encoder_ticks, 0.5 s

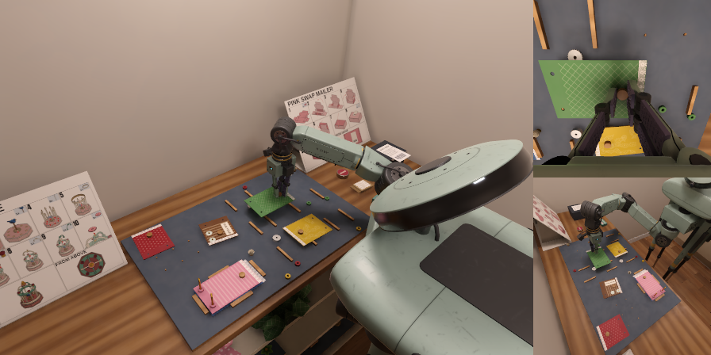R joints 69 110 -73 97 -70 101 35, 696 -139 901, 5 -1 -100, -3 -100 1, 15. Torso joints 500. Base. Camera -26 522 1685, 62 -51 -60, -64 -77 1
2836,3299,1216,3153,1257,3198,2444,15,500,0,0,2048

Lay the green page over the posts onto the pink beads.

2822,3345,1279,3297,1361,3186,2620,6,500,0,0,2048
